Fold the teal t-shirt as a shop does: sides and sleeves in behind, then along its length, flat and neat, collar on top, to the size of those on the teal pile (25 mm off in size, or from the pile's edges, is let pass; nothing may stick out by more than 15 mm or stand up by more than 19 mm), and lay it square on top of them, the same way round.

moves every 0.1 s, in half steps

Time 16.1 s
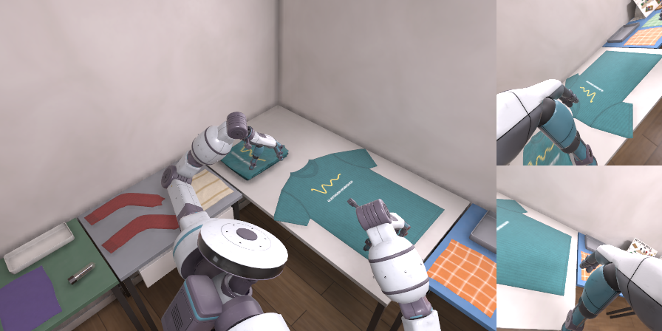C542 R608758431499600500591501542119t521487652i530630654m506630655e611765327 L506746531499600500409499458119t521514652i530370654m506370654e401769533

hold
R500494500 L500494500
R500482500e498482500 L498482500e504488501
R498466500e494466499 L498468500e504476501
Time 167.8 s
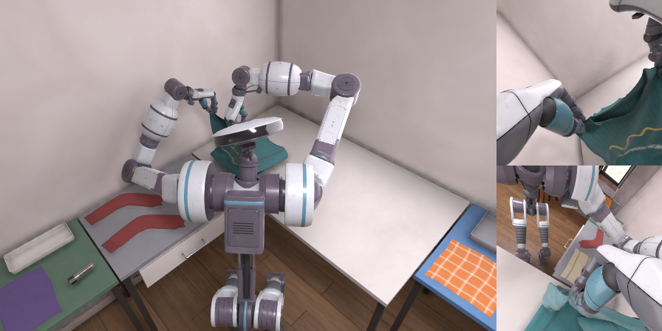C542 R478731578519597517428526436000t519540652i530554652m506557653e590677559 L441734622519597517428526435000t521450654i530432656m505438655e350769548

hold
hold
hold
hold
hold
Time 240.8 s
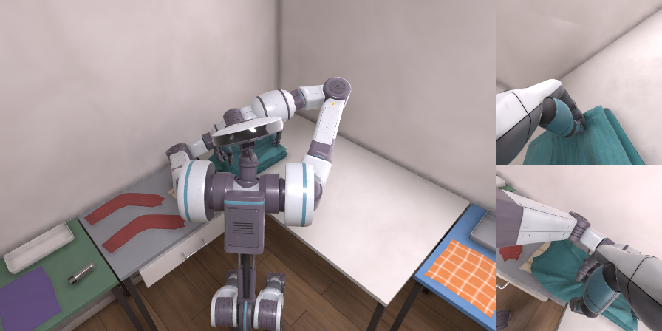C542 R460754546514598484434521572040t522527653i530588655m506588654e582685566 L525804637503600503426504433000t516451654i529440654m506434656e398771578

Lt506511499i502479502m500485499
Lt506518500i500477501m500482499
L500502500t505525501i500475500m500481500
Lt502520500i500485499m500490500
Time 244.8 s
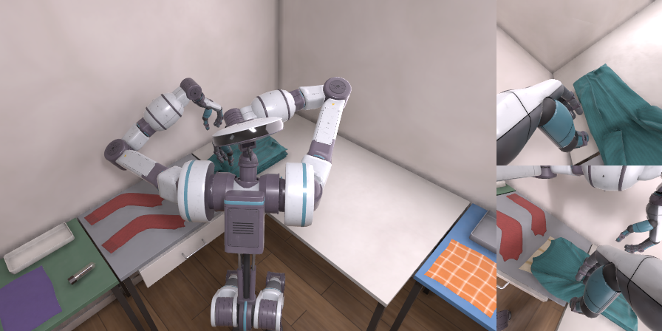C542 R460754547514598484434521572040t522527653i530588655m506588654e582685566 L438752614487599489427483434040t521472653i530412654m506412654e340739547

L430490458495500503500
L431490456495500503500
L431492456495500505500
L431492454
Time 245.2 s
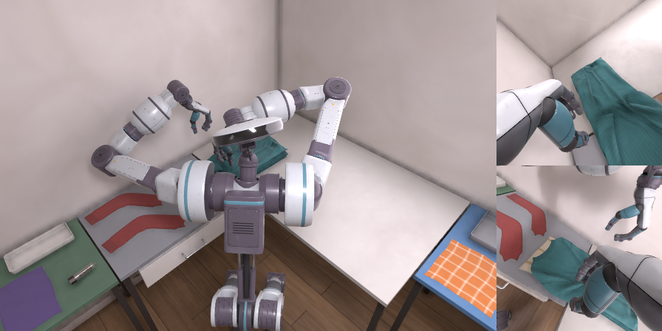C542 R460754547514598484434521572040t522527653i530588655m506588654e582685566 L423750604484598486427479435040t521472653i530412654m506412654e331736534

L435492455497500503500
L440496458497500503500
L449496463
L458498469496498501500
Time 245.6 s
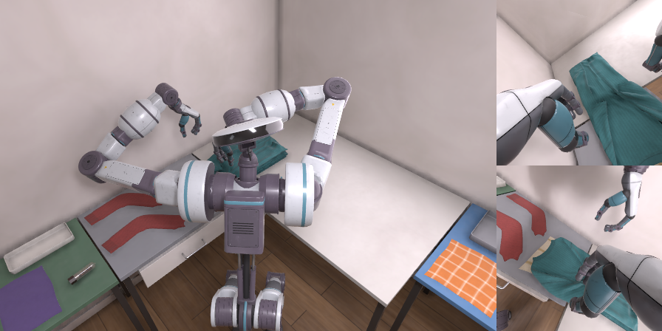C542 R460754546514598484434521572040t522527653i530588655m506588654e582685566 L411749596483597486427478435040t521472653i530412654m506412654e324733520

L469500476
L478500482498500501500
L486500488
L493500494
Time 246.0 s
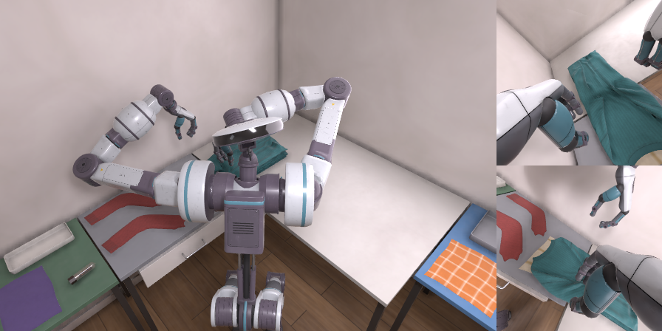C542 R460754547514598484434521572040t522527653i530588655m506588654e582685566 L407749592482597484428476435040t521472653i530412654m506412654e321731513

hold
hold
R507506506501500502500t500499500i500502500m500501500
R514512512503496503500t500496500i500505500m500505500
R524520518507494506500t500495500i500505500
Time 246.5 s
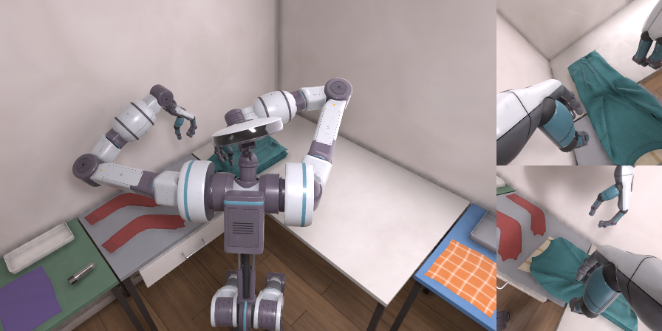C542 R462755548513598486433519572043t522526653i530590655m506590654e584687565 L407749592482597484428476435040t521472653i530412654m506412654e321731513

R532528522508492508500
R538538528512490511500 L500500500500500502500
R543546533513490514500
R545554536515490516500
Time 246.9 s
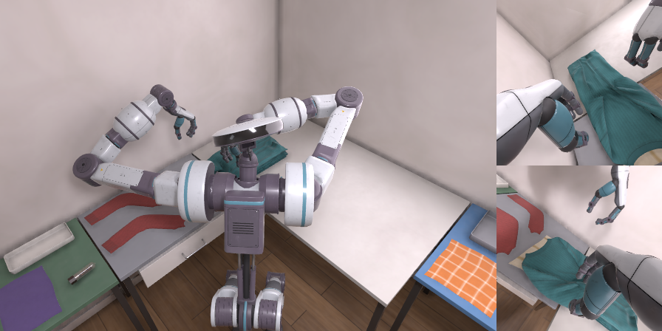C542 R469763554506600494428509569050t521523653i530593655m506593654e598698562 L407749592482597484428476435040t521472653i530412654m506412654e321731513

R545560536514490518500
R542562531514490518500e585582455 Le500498500
R536562530515492516500e575574455
R529554526513494514500e560570459
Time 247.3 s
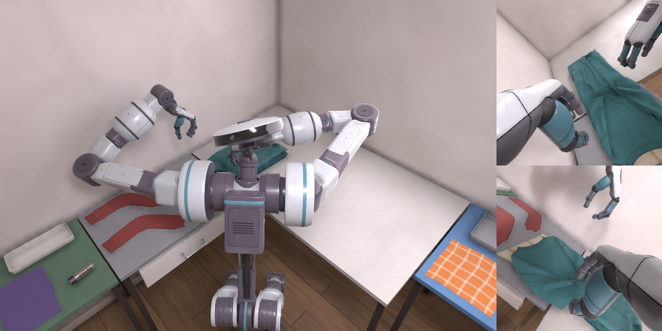C542 R477775562494600505423493564050t521522653i530593655m506593654e615714553 L407749592482597484428476435040t521472653i530412654m506412654e321730513

R521546522509494513500e548564463
R515536516506496510500e538550470
R509526513504498507500e524534479
R505514505e509518490
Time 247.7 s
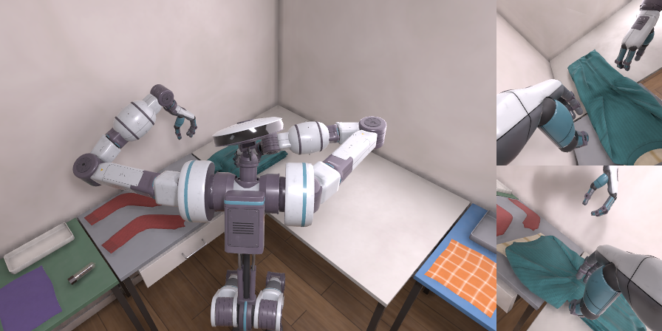C542 R480783566487599510422484561050t521522653i530593655m506593654e623725547 L407749592482597484428476435040t521472653i530412654m506412654e321731513

R502506500e507506496
hold
hold
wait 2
R496506499500502498500
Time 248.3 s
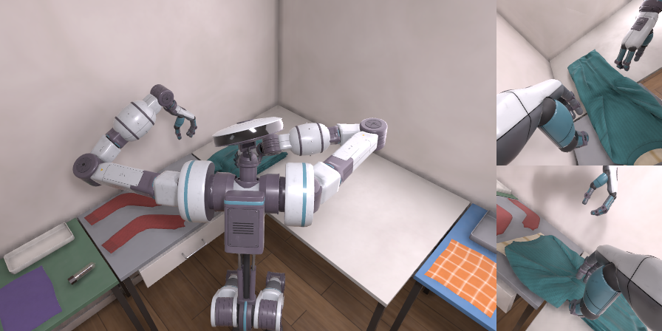C542 R480784566487599510422483561050t521522653i530593655m506593654e624726547 L407749592482597484428475435040t521472653i530412654m506412654e321731513

R493516496499504498500
R487528495495506495500
R484536496494506492500
R483542494494506490500e463516534
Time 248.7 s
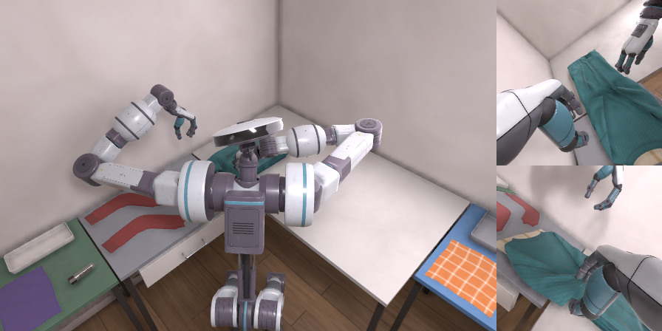C542 R478789565490599508424488564050t521522653i530593655m506593654e619729551 L407749592482597484428475435040t521472653i530412654m506412654e321731513

R485546492494508492500e464518530
R487548493494506492500
R489544493495504495500
R491536494497504495500
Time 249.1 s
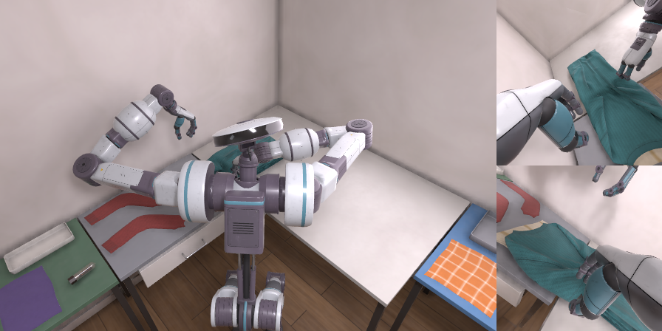C542 R476799563496600503426495567050t521522653i530593655m506593654e612733557 L407749592482597484428475435040t521472653i530412654m506412654e321731513

R495526495
R497514497
hold
hold
